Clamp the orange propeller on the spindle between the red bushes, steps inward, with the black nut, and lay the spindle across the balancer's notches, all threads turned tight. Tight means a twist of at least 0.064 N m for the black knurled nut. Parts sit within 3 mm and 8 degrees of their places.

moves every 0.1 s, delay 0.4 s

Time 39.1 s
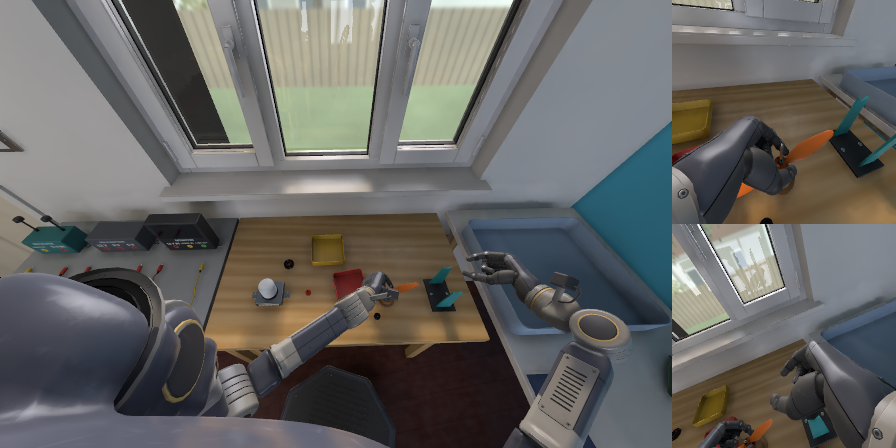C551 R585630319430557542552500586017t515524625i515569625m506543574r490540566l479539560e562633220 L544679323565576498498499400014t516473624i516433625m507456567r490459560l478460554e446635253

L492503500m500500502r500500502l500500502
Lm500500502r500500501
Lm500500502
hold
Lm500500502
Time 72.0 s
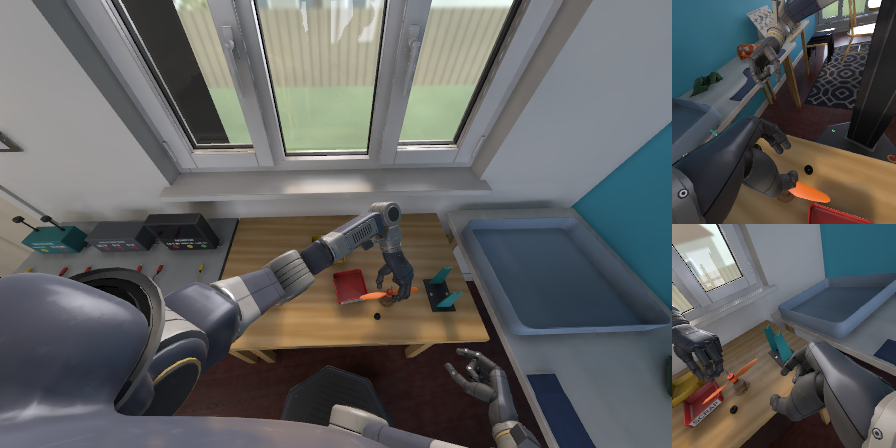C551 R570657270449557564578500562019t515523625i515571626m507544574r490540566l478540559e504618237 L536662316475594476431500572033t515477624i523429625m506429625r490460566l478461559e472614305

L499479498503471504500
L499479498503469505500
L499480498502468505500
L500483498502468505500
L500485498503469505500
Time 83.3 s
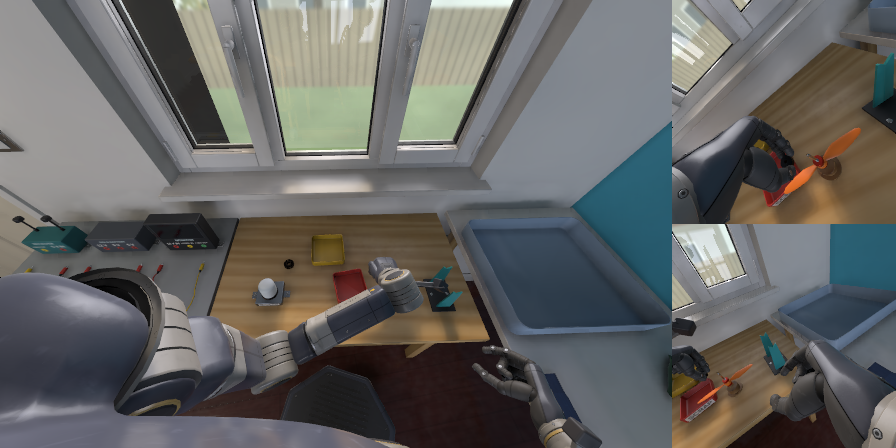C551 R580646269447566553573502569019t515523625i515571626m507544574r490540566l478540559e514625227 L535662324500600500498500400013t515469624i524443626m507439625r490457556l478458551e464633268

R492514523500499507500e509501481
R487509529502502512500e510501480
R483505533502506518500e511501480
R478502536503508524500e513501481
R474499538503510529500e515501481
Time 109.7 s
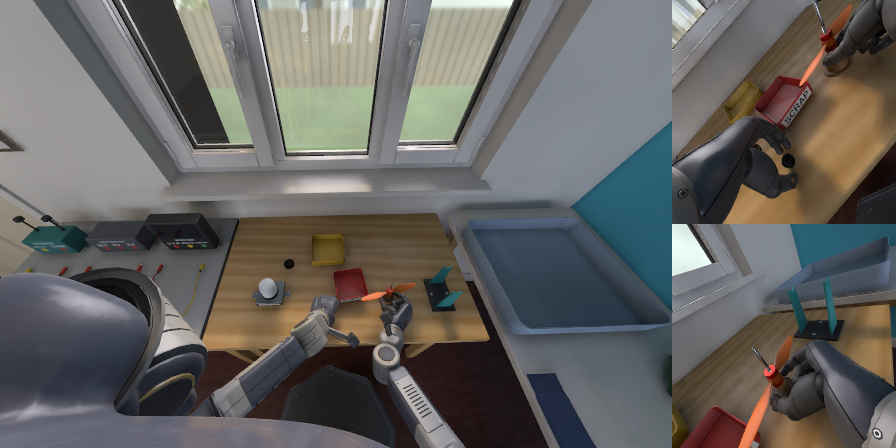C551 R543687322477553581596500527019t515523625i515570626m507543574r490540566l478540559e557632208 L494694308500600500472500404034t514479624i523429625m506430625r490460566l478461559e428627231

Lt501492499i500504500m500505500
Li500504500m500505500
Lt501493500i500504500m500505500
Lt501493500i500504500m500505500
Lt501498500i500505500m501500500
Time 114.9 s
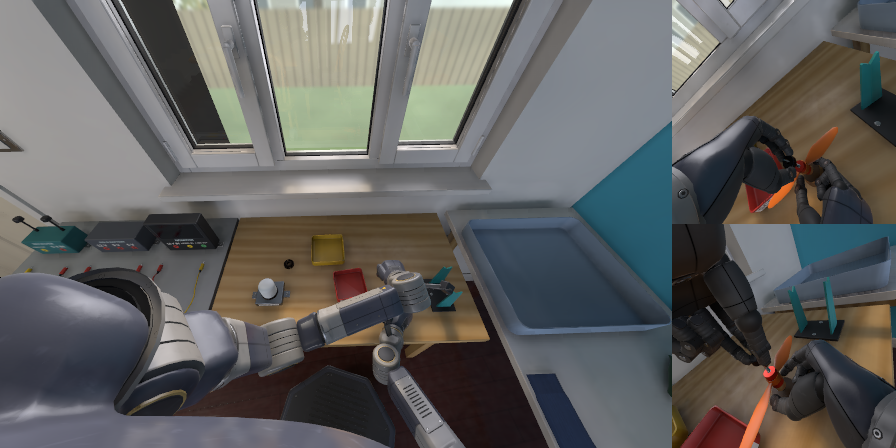C551 R543687322477553581596500527019t515523625i515570626m507543574r490540566l478540559e556632207 L543671325500600499498499400013t514471625i523443625m506444626r490457556l478458551e467631274

hold
R499500500500500500500 L499501499t500481495i499509497
hold
hold
R500499499t500505500i499495500
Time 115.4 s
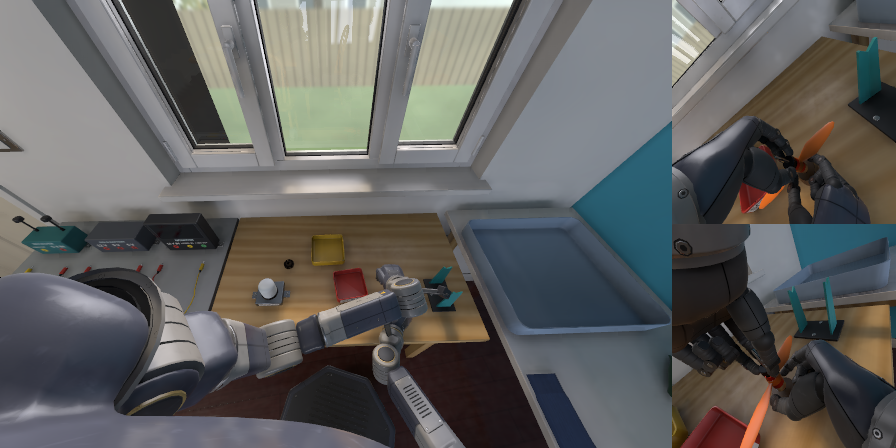C551 R543687322478553582596499527019t515523625i515570626m507543574r490540566l478540559e556632208 L543675324500600499498499400013t514472625i523443625m506444625r490457556l478458551e467631274

Rt500506500
Ri500494500
Rt500505500i501494500
Rt500505500i501494500
Ri501494500
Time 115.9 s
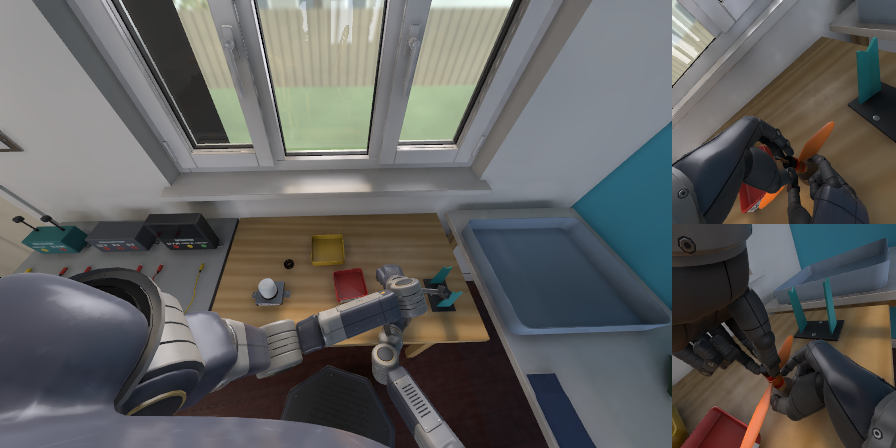C551 R543687322477553582596500527015t515526625i515567626m507543574r490540566l478540559e556632208 L543675324500600499498499400013t514472625i524443625m506444625r490457556l478458551e467631274

Rt500501499i500497499
Rt501513496i502486495m500500499r500500499l501500499
Rt503526490i505475489m500500497r500500497l501500498
Rt504533485i507468483l501500497
Rm500500497r500500497
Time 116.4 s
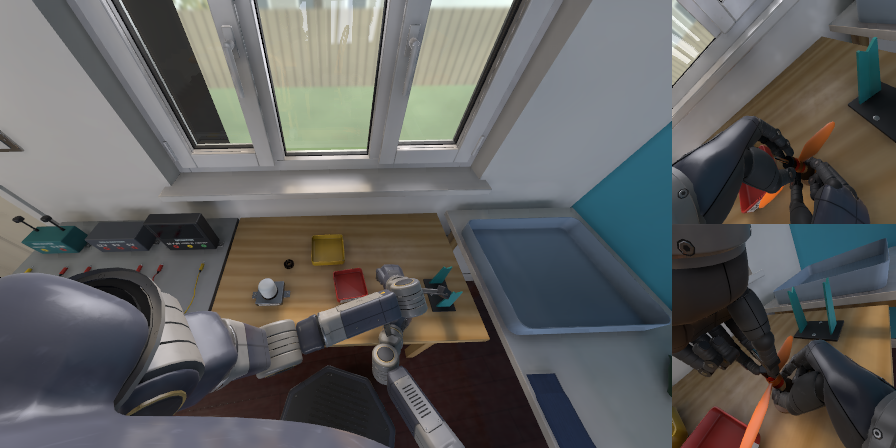C551 R543687322477553582596500527006t515531625i515561626m507543574r490540566l478540559e556632208 L543675324500600499498499400013t513472625i524443625m506444625r490457556l478458551e467631274

Rt504532485m500500497r500500497l500500498
Rm500500497r500500497l500500498 Lt502480494m500510495
Ri507468484m500500497r500500497l500500498
hold
Rm500500497r500501497l500501498 L499501499500501501500
L499501499500511500500
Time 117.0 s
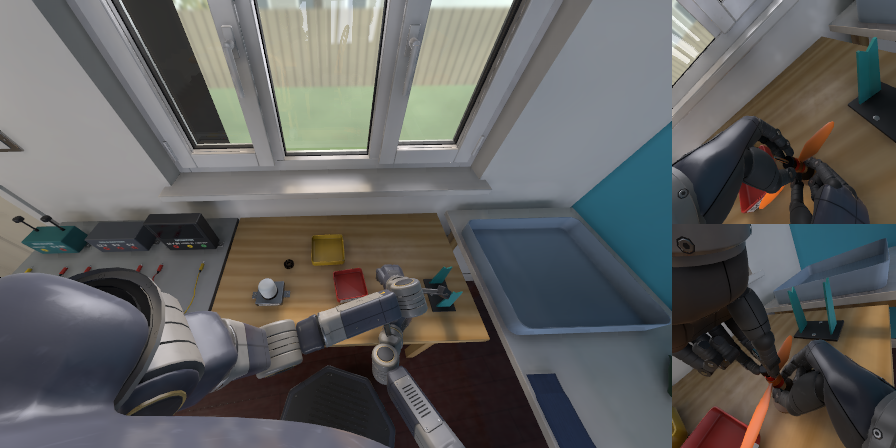C551 R543687322477553582596500527003t515533624i516559625m507544569r490540561l479540555e556632208 L543675324500600499498499400013t513472625i524443625m506444625r490457556l478458551e467631274

Rt504531486i507467483m500500497l500501498 L499501499500523500500
R499499500r499501499 L498501499500534500500
L498502499500543500500
Rm500501499r500501499l500501499 L498501500500546499500
L499501500500545499500
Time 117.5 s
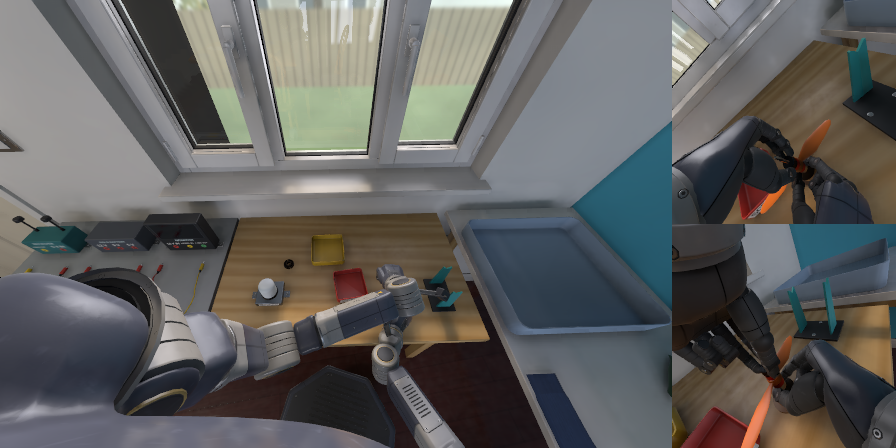C551 R543687322477553582596500527003t515534624i516560626m507544565r491541558l479541552e556632208 L543675324500600499486499401013t514472625i524443625m507444625r490457556l478458551e465631273

L499501499501544500500
Rr499501499 L499501499501544500500
L499501500500546499500
L498501500499549500500
L498501500500552500500
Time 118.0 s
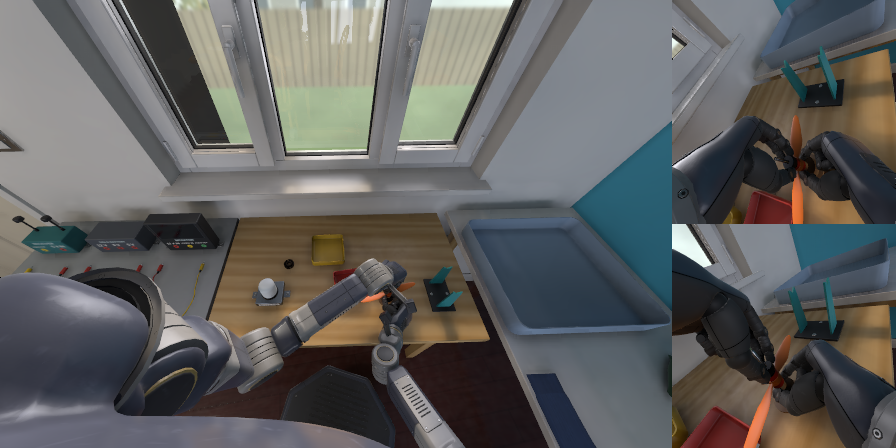C551 R543687322477553582596500527004t514533624i516559625m507545563r490542556l478542551e556632208 L543675324499600500416499446013t514472625i524443625m507444625r490457556l478458551e456634270

L498501500500554500500
L498501501499555500500
L498501501499555500500
L498501501500554500500
L498501502500547499500t501482494i498511496
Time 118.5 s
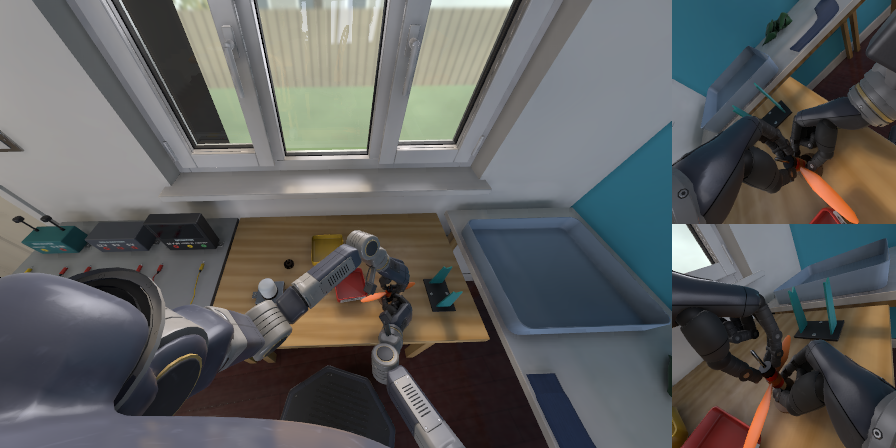C551 R543687322477553582596500527004t514533624i516559625m507545563r490542556l478542551e556632208 L543675324499600500406499534013t515472625i524443625m507444625r490457556l478458551e461628288

L498500502500538500500
L497500502500523500500
L498500502500509500500
hold
hold
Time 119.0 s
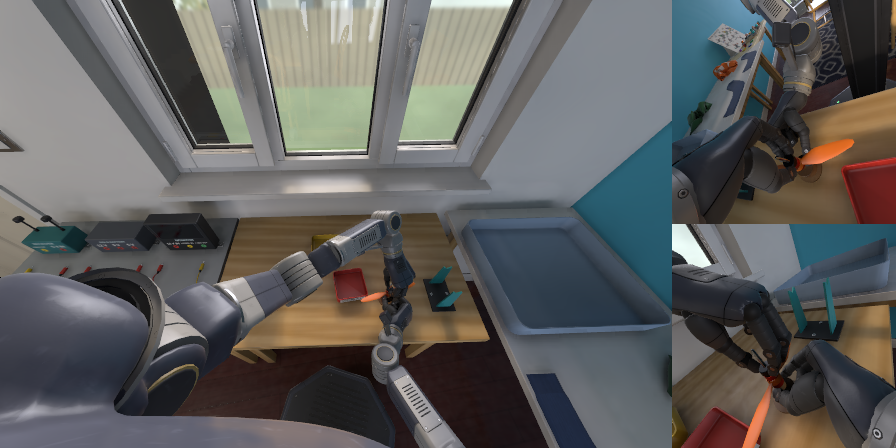C551 R543687322477553582596500527004t515533624i516559625m507545563r490542556l478542551e556632208 L543675324500600500468500595013t516471625i524442625m507443625r490457556l478458551e480609305

L497501500t500485496i497510496m499510496
L497502499501499500500t500494499i499504499m500504499
L497502499501495500500t500501500i500499500m500499500
L498502500501489500500t500501500i501498500m500498500
L498502500500473501500t500502500i500496500m500497500
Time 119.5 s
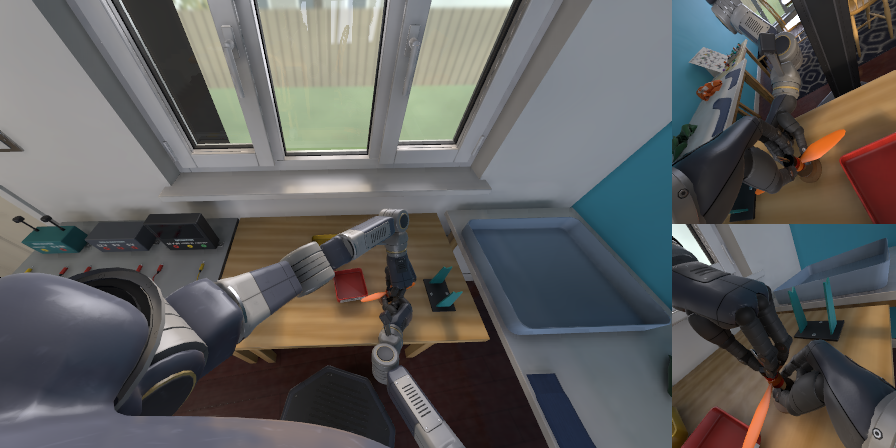C551 R543687322477553582596500527004t515533624i516559625m507545563r490542556l478542551e556632208 L543675324500600499476501597013t516471624i524442625m507443625r490457556l478458551e482607306

L498501500500456501500t501503500i500496500m500496500
L498500499501447500500t500505499i500492500m500490499r500501504l501502502
L499499499501444499500t500502500m500490499l500501503
L500499499500443500500t500499500m500494500r500502507l501502506
L500499499500444500500t500498500m500499500l500501504
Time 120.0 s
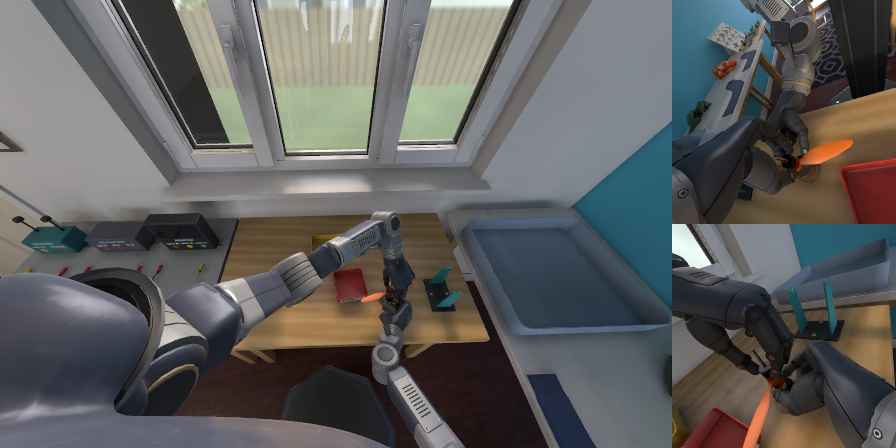C551 R543687322477553582596500527004t515533624i516559625m507545563r490542556l478542551e556632207 L542676323499600500440500580021t515474625i524438625m507438626r490457556l478458551e471618300

L500499499501446500500i499500500m500502500r500499503
L501498499501448500500r500500502l500500502e494511460
L501499499501450500500r500500502e502507465
L500500499500452500500e507503473
L500500499500453500500r500501501l500500501e512500482
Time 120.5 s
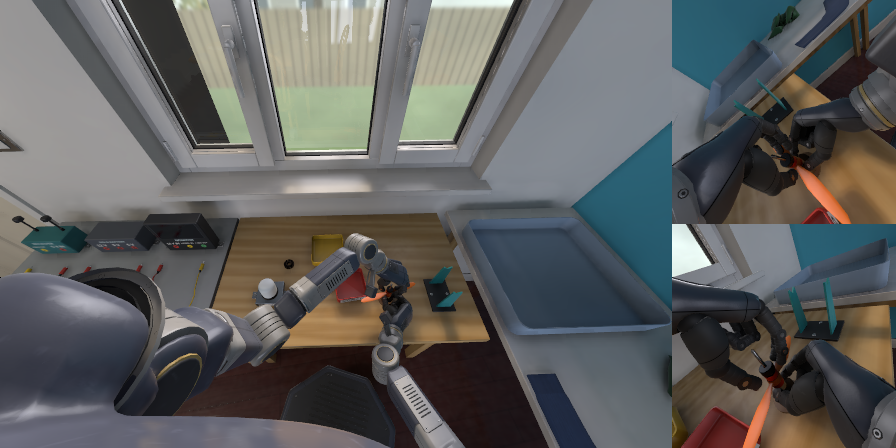C551 R543687322477553582596500527004t515533624i516559625m507545563r490542556l478542551e556632208 L542676323499600500401499488028t516475624i524432625m507431625r490459563l478460557e456632276

L501500499501452501500e519498488
L501500498501450501500
L502500497500448501500e536493500
L501500498500445501500l501501501
L502499497500444501500
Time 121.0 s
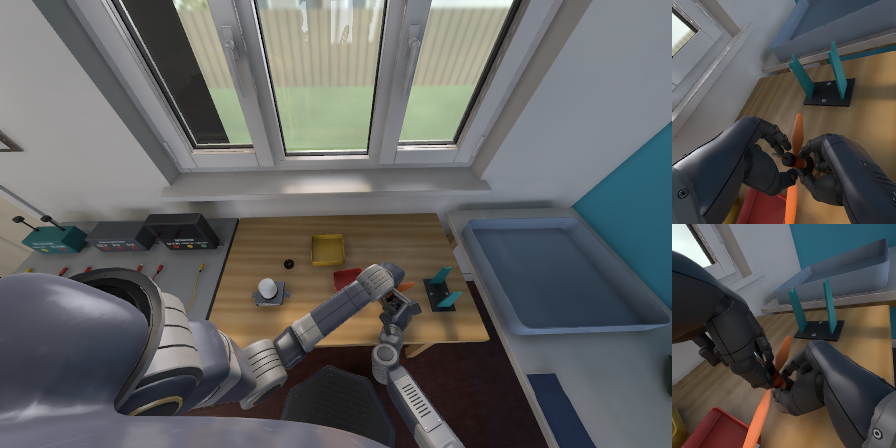C551 R543687322477553582596500527004t515533624i516559625m507545563r490542556l478542551e556632208 L542676324500600499449499414028t515475624i523432625m507432625r490460566l478460559e461634263

L501499498500443501500
L501499497500443501500
L501498497500445501500
L501497498500453501500
L500498498500464500500
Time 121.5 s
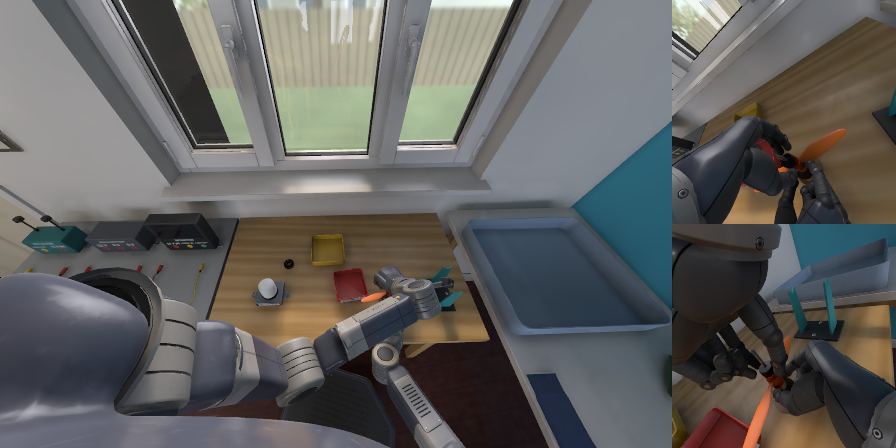C551 R543687322477553582596500527004t515533624i516559625m507545563r490542556l478542551e556632208 L542676324501600500547500412028t515475624i523432625m507432625r490460566l479461560e484626265

L499499498500480500500
L499499498
hold
hold
L499499500t500496500i500504500m500504500
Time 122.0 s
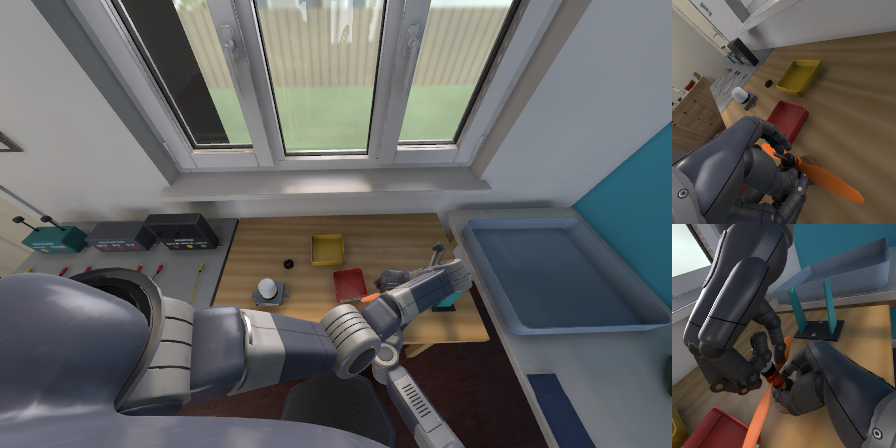C551 R543687322477553582596500527004t515533624i516559625m507545563r490542556l478542551e556632208 L542676323500600500594500466028t515475624i523432625m507432625r490460566l479461560e502611273

L499499501499501499500t500495500i500505500
Li500505500m500505500
L499500500500501500500t499496500i500505500m500505500
L499500499500503500500t499496500i500505500m500505500
L499499499500505500500t500501500i500503500m500502500
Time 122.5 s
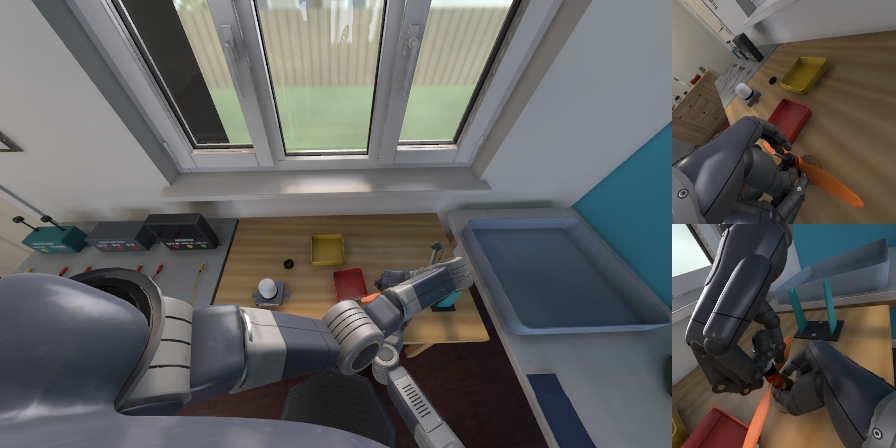C551 R543687322477553582596500527004t515533624i516559625m507545563r490542556l478542551e556632208 L542675324500600500595500468022t516472624i523435625m507435625r490460566l479461560e503609274

L499499499500510500500t501494498i500503499m499502499l500500499
L499500499500518500500t501487496i499505498m499504498r500500497l500500498
L499500500500534499500t501481494i499507497m499506497l501500497
L499500500500548499500t501483495r500500497
L499499499501554499500i498509497m500507497r500500497l501499497
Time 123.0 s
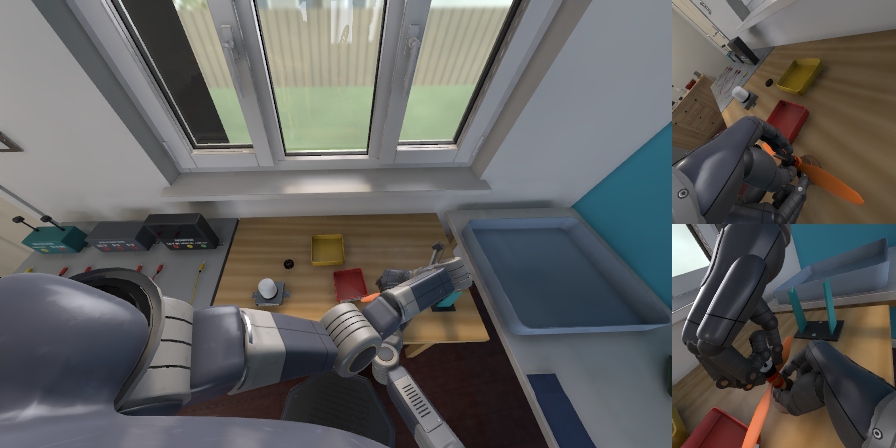C551 R543687322477553582596500527004t515533624i516559625m507545563r490542556l478542551e556632208 L542675324500600499591500460016t516471625i524439626m506439625r490460566l479461559e502612273

L499499499501555499500r500500497
L499499499500555500500r500500497l500500498
L499499500500555500500r500500497l500500498
L499499500501553499500
L499499500501551499500i499509497r500499498l500499498
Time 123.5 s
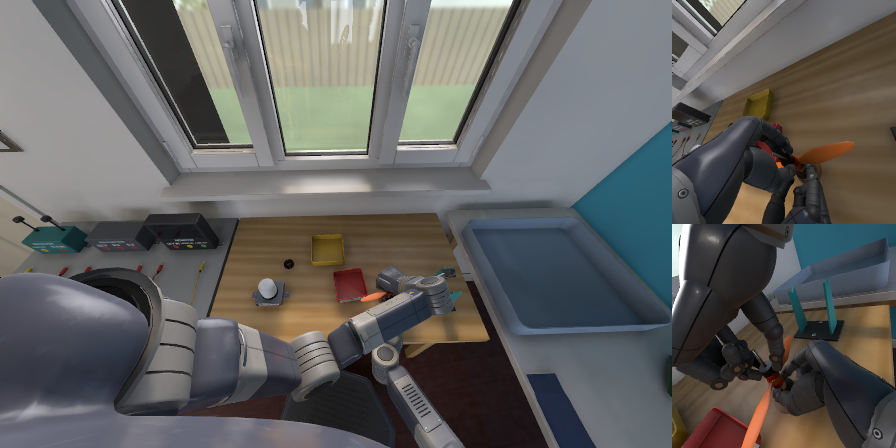C551 R543687322477553582596500527004t515533624i516559625m507545563r490542556l478542551e556632208 L543675324500600499540499408014t516468624i524439625m506439625r490460561l479461556e485626265

L499499500500549499500e477503505
L500499500500547499500e483501513
L500500501500547499500r499499499l500499499e490499518
Rt506531486r500501500 L500499501500548499500e497497526
L499499501500548500500
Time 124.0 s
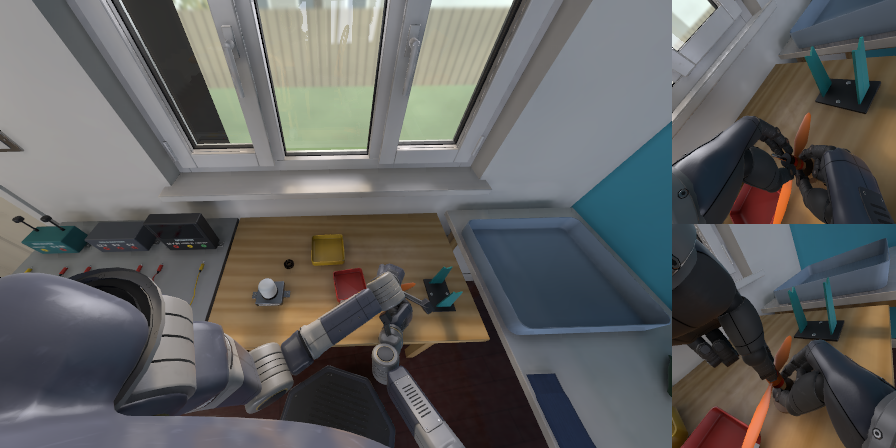C551 R543687322477553582596500527004t515533624i516559625m507545563r490542556l478542551e556632208 L543675323500600499437499422014t516468624i524439625m506439625r491460558l479460552e460634263

L498500501500551500500t500484495r500499499l500499499
L499499501499555500500
L499499501499556500500
L499499501500556499500
L499499500500556499500
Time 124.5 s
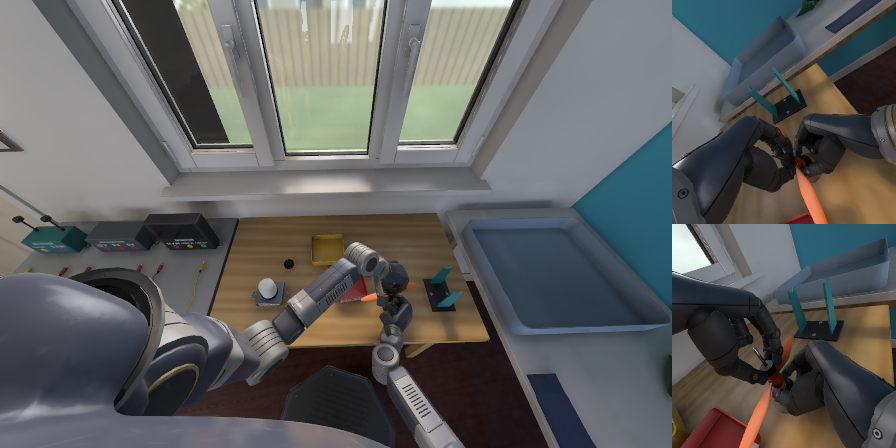C551 R543687322477553582596500527004t516533624i516559625m507545563r490543556l478542551e556632208 L543675323500600500400500491013t516468624i524439625m506439625r490459557l478459551e458633273

L499499500500553500500
L499499500500545500500
L499498499500534500500
L499498499500518500500
Rt504531486 L498499499500506500500
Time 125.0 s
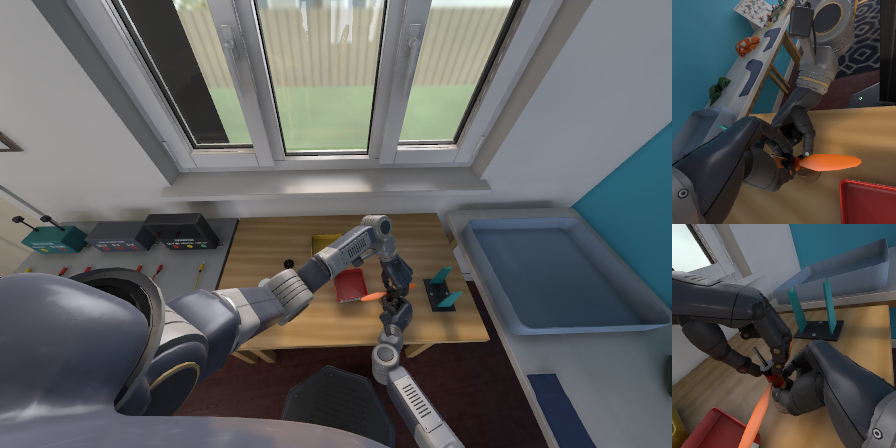C551 R543687322477553582596500527004t516533624i516559625m507545563r490543556l478542551e556632207 L543676323500600500450500587013t515468624i524440625m506439625r490458556l478458551e475616300

L498499499
hold
hold
L500500500500499500500t501488497i499506498m500505498r500499500
L499500500500498500500t500497499i500502499m500502499
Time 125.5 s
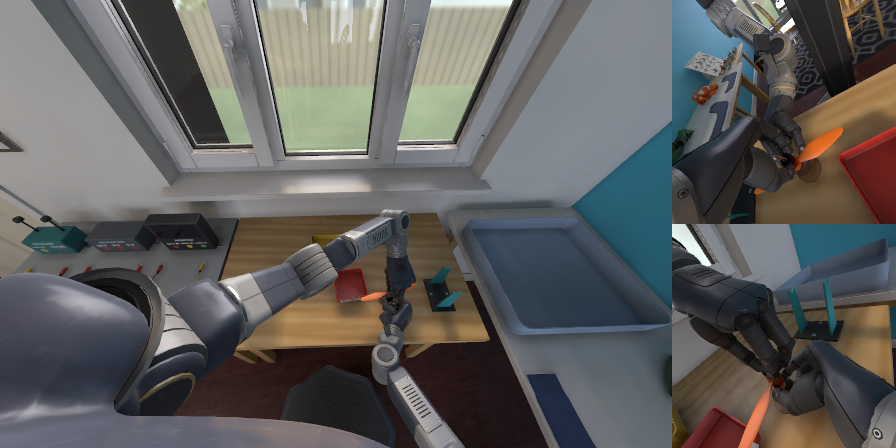C551 R543687322477553582596500527004t516533624i516559625m507545563r490543556l478542551e556632207 L542675323500600499480501598013t515468624i524440625m506439625r490458556l478458551e484607304

L499500499500496500500t500501500i500499500m500499500r500501500
L499500499500490500500t500502500i500497500m500498500r500501500
L499500499501474500500t500503500i500496500m500496500
L499499499501459500500t500504500i500495500m500495500
L498499499500450500500i500495500m500495500r500501504l500501501
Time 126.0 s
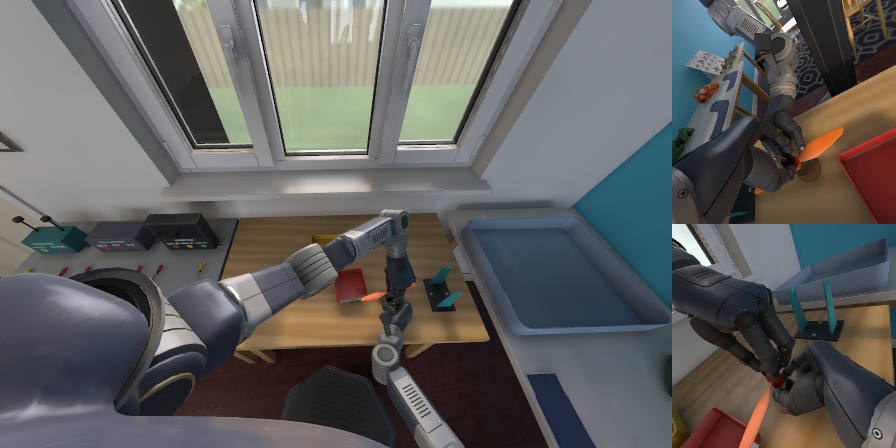C551 R543687322477553582596500527004t516533624i516559625m507545563r490543556l478542551e556632207 L542675324500600499478501598015t515469624i524439625m506439625r490457556l478458551e484607304

L498499499500446500500l501502505
L499499499500444500500r500501507l500502504
L500499499500444500500t501501500l501502506
L500499499500445500500r500500504
L501499499500447500500l501500504
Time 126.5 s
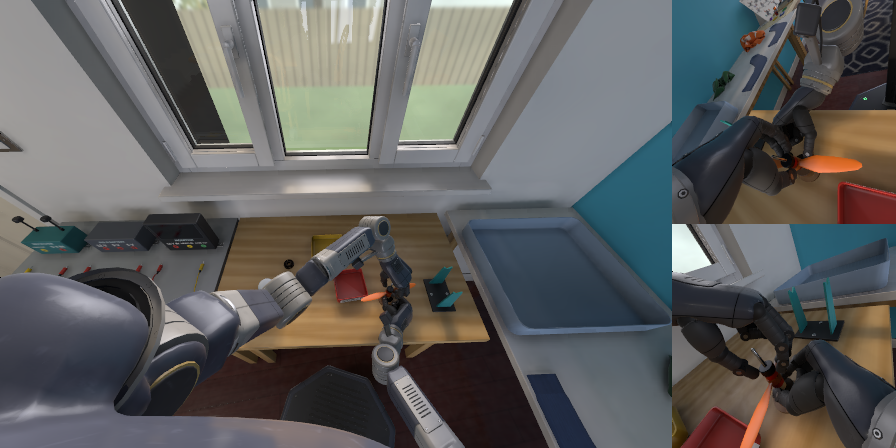C551 R543687322477553582596500527004t515533624i516559625m507545563r490543556l478542551e556632207 L542676323500600500423500564026t514474624i524433625m506433625r490459558l478459551e470621295

L501499499500450500500r500500502l500500502e496507466
L501499499501452500500e504504471
L501500499501452501500e509501478
L501499499500452501500e517499485
L501499499500451501500e525497489
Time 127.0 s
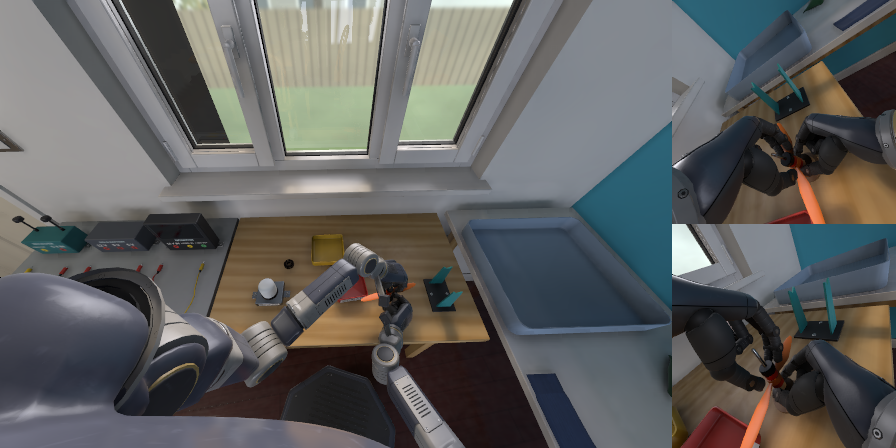C551 R543687322477553582596500527004t515533624i516559625m507545563r490543556l478542551e556632208 L542676324500600499406500467028t515475624i524432625m506432625r490460565l479461559e457633272

L501500498500448501500
L502500497500445501500
L502499498500444501500
L501499498500444501500
L501499498500443501500
